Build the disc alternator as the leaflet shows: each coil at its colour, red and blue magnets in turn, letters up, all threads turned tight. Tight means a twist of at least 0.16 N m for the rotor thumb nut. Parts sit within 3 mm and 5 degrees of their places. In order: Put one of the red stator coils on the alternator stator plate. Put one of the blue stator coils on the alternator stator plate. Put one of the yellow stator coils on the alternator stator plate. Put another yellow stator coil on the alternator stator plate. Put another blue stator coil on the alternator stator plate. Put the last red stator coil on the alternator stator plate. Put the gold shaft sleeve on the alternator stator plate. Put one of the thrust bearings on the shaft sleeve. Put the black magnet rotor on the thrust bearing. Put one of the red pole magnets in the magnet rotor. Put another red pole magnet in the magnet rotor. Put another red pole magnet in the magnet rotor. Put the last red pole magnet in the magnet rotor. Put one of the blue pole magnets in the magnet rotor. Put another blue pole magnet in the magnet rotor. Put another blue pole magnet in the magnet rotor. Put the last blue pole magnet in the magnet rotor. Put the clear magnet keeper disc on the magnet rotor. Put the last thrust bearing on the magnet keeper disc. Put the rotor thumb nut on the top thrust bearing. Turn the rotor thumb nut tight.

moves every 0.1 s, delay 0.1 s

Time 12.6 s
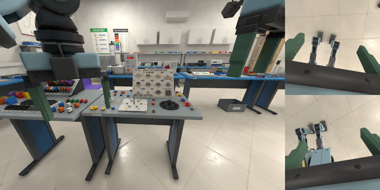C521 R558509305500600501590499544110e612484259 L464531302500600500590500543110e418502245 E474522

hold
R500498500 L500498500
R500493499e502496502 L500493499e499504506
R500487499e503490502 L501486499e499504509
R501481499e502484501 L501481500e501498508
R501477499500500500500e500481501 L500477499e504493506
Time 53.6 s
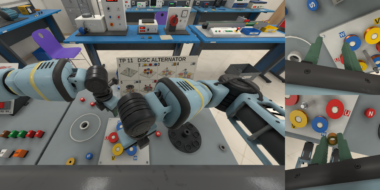C550 R495602280501600499587500550020e567557302 L463608315500600499577500437041e391543289 E500550

R471502519 L497500529501513500500
R484506511 L498504520
R494504505
hold
hold
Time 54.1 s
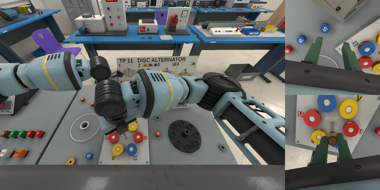C550 R481602289500600500587500550020e556556302 L461608328500600500560500420041e394543291 E500550

L500500500
R500501500
R500503500
R500507500
R500511500
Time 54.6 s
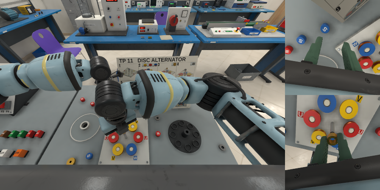C550 R481603289500600500587500550020e556557302 L461608328500600500561500420041e394543291 E500550

R500511500
R500508500
R500505500
hold
hold
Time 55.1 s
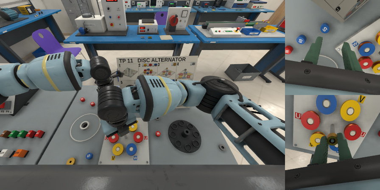C550 R481607289500600500587500550020e556559302 L461608328500600500561500420041e394543291 E500550

hold
R500514500
R500527500
R500531500
R500527500
R500524500e501509498
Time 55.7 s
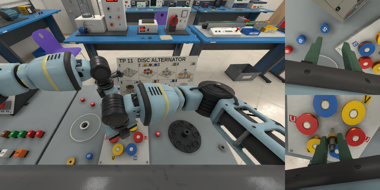C550 R481616289500600500587500550020e556564300 L461608328500600500561500420041e394543291 E500550

R500518500
R500511500
R500505500500500500510
R500501500500500500509
hold
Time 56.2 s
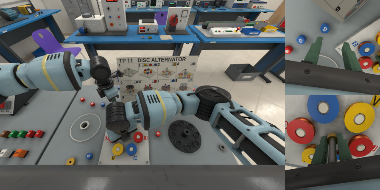C550 R481625289500600500587500550023e557568299 L461608328500600500561500420041e394543291 E500550

hold
R500498500 L501500500
R501485499 L505501498
R505471495500499500515 L510502496
R518468482 L515502495
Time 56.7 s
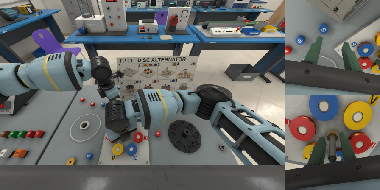C550 R481620288500600500587500550029e557566300 L463608327500600500561500420041e395543292 E500550

R532474470500498500500 L518502494
R543485465500496500500 L525504492
R550495467500494500500e538498499 L531505490e522500511
R556500479500494500500e550497495 L535505489
R560500494499494499500e561495490 L538505488
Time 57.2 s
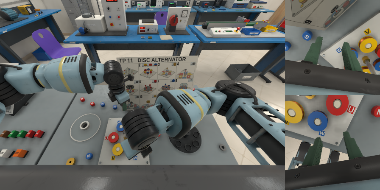C550 R502611273499600501583500556044e571562301 L476610323500600500561500420041e403544296 E500550

R560500509499493499500e568492483 L541507488
R558500521499493499500e571489476 L543508488
R557500528500494499500e569487469 L549507490
R555501530500494500500e563487463 L555508491
R554501530500494500500e555487460 L557509494
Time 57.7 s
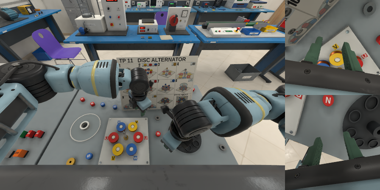C550 R533611281500600500576500566044e607558290 L500614317500600500561500420041e423546302 E500550

R551502528500494499500 L554510498
R539506521500496499500 L541512500
R526509514 L526513500
R512506507 L511508501
hold
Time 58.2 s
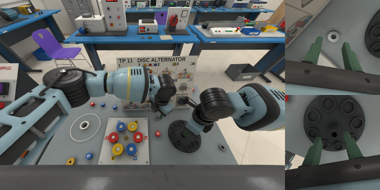C550 R554613293500600500571500571044e628554272 L522620316500600499561500421041e447552302 E500550

R500500500
R500500500
L500502500
L500509499
L499517499
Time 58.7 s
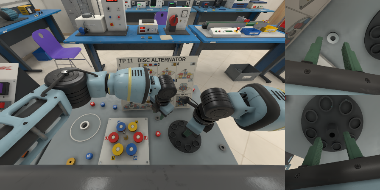C550 R555613293500600500571500571044e628554272 L522621316500600500561500421041e447552302 E500550

L499518499
L500515499
L501510500
L500505500500500500475
L499502500
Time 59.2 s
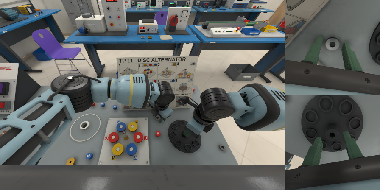C550 R555613293500600500571500571044e628554272 L522628316500600500561500420041e448557302 E500550

hold
hold
L500498500
L499486499e498489502
L496472498e493481504
L484463491500501500500e479477505
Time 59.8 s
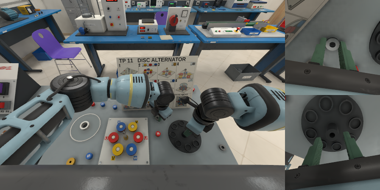C550 R555613293500600500571500571044e628554271 L522626315500600500561500421026e448556302 E500550

L470462482500502500500
L459468476500503500500
L453477472499505500500
L451482471499505501500
L451483471499505501500e452486491
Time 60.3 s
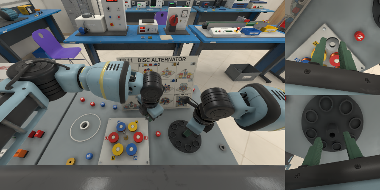C550 R555613293500600500571500571044e628554271 L505609306501600501557500418026e428545303 E500550

L453483470499505500500e454486488
L457485470499505500500e458489486
L469494474
L484502481
L494505490499501501500
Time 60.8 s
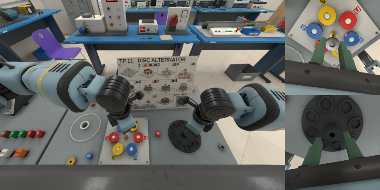C550 R555614293500600500571500571044e628554272 L482602291501600501550500413026e406540297 E500550

hold
hold
hold
L500503499
L500506499
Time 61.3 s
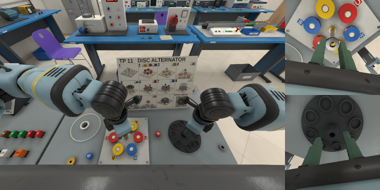C550 R555614293500600500571500571044e628554272 L481603288500600500549500413026e404541297 E500550

L500509500
L499512500
L499511500
L500507500
hold
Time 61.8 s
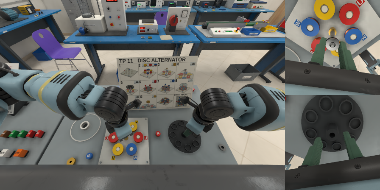C550 R555614293500600500571500571044e628554272 L481608288500600500549500413026e404544297 E500550

hold
hold
R500511500 L500516500
R500520500 L500531500
R499521500 L500533500
R499516500 L500525500
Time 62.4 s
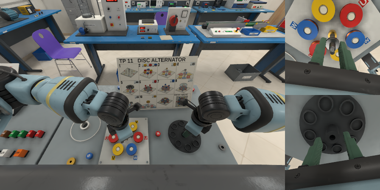C550 R555618293500600500571500571044e628556271 L481615288500600500549500413026e405548297 E500550

R500511499 L500515500e501506500
R500506500500500500475 L500506500500500500510
L500501500500500500508
hold
hold
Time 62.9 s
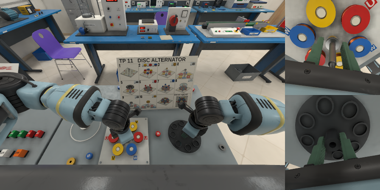C550 R554623293500600500571500571029e627559271 L481622288500600500549500413034e405552297 E500550

R500498500 L500497500
R499486500 L500485500
R496472500 L499471501
R481464499e489484518 L496456502
R465462498 L490450504500500500504
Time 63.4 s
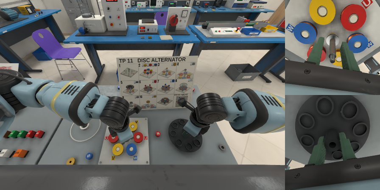C550 R554617293500600500571500570029e627556272 L480616288500600500549500413034e405549297 E500550

R453469497 L475460511
R446479497 L461478518e459485477
R443484497 L453497524e456496472
R443485497 L452511529e461505472
R444486496 L455517533e469509475
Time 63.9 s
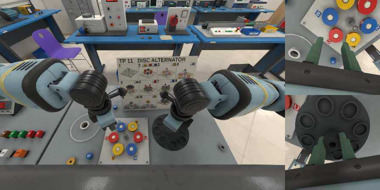C550 R529603292500600500571500571029e605551292 L465600296500600500549500413038e388539288 E500550

R443485497 L458516537
R444485497 L460516540
R444486496500499501500e443490511 L461517542
R444488496e444489507 L462517543
R448493496 L463516542
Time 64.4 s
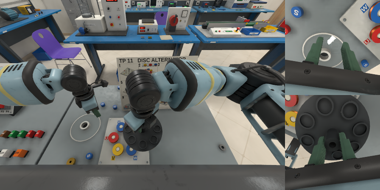C550 R498595290500600500570500571029e573547303 L442609316500600499549499413038e376543277 E500550

R463505497 L464517541
R480513499 L467517540e504504504
R493512500 L476518530
L486515519
L494509509
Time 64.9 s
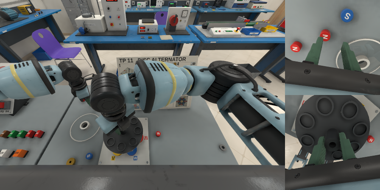C550 R481597288500600500570500571029e556548303 L424618336500600499549499413038e377546277 E500550

hold
hold
hold
hold
R500501501 L500500500
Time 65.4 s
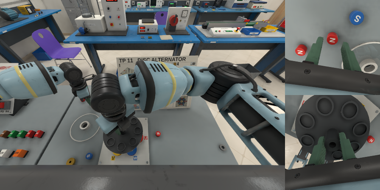C550 R481597288500600500570500571029e556548303 L422620339500600500549500413038e378548278 E500550

R500504501500501499500
R500509500
R500511500
R500509500
R500506500
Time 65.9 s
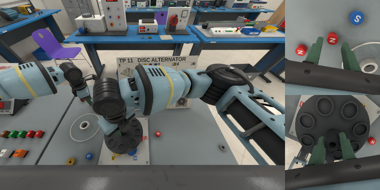C550 R481601289501600500571500571029e556550303 L422620339500600500549500413038e378548278 E500550

R500503500
R500501500
hold
hold
R500513500 L500507500
R500527500 L500514500
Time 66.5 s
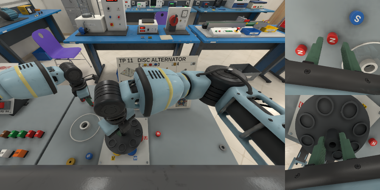C550 R481603289501600500571500571029e556551303 L422620339500600500549500413038e378548278 E500550

R500528500 L500516500
R500521500 L500512501
R500513500 L500508500
R500506500500500500510 L500504500500500500475
R500501500500500500508 L500501500
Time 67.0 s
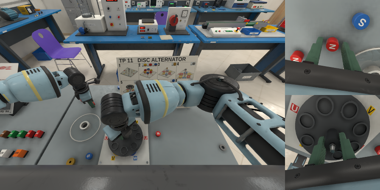C550 R481615289501600500571500571029e556558302 L422627339500600500549500413038e379551279 E500550

hold
hold
R500497500 L500498500
R500485500 L503487498
R503470501e503481503 L510476494
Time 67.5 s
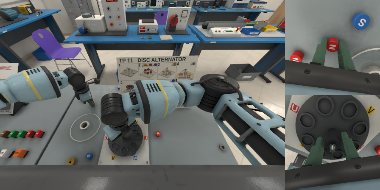C550 R481613289501600499571500571037e556558302 L423626339500600500549500413023e379551279 E500550

R514461504500500500503e514475504 L525475485
R528461509 L540481476
R543476515501498501500 L548487471e510493510
R553494519501497501500 L549492470e512495512
R556505519501496501500 L550494470e515497514
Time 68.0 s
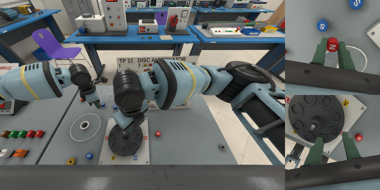C550 R495597294499600501569500572040e568548303 L441616328500600500549500413023e380546281 E500550

R556508519501495502500 L549494469
R556508519501495502500 L548493470
R557508519501495501500 L548494470
R557508519501495501500 L549495470
R556508519501496501500e550499468 L545497472e534500520
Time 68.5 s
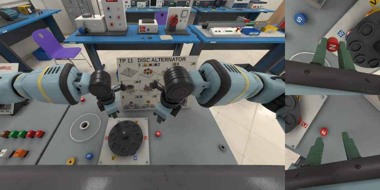C550 R526601304496600503563500578040e601550294 L467612311500600500549500413023e392546290 E500550

R556508519501496501500e546498466 L535502479e528500515
R556508519501495501500e542499464 L522506487
R556509519501495502500e537500463 L510506493
R556508519501495502500e532499464
R556508519502495501500e526498467 L500500500
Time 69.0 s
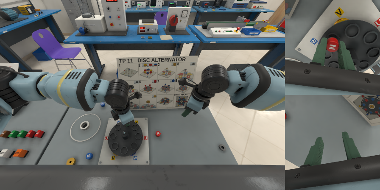C550 R557606314492600504556501583040e626550275 L481614303500600500549500413023e404547297 E500550

R555508521502496501500
R552509527501496502500
R547509535501495502500
R537509544501495501500
R526509551501495501500
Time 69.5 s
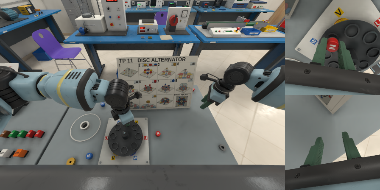C550 R585610329488599505548501588040e635550263 L481614303500600500549500413023e404547297 E500550

R513509557502495501500e476504533
R504509559502495501500e468504538
R499508555502496501500e464506537
R497507550502496501500e460506537
R497510541e461506531
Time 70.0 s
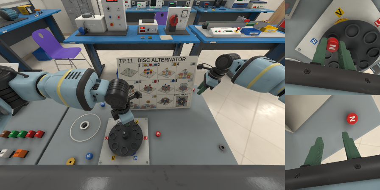C550 R591615359484599506540501591040e621553280 L481614303500600500549500413023e405547297 E500550

R497512531501499500500
R497511519
hold
R498500502
hold
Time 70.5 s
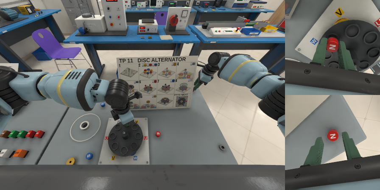C550 R590619370484598507539500592040e606556291 L481614303500600500549500413023e405547297 E500550

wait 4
R499500500
hold
hold
hold
R500507500 L500502500
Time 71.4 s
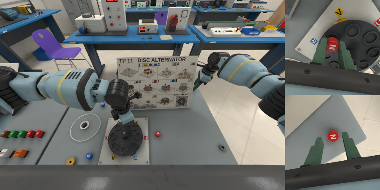C550 R590619370484598507539500592040e606556291 L481614303500600500549500413023e404547297 E500550

R500514501 L500505501
R500516501 L500508501
R501512500 L501508500
R500508499 L501506499
R500503500 L500504500
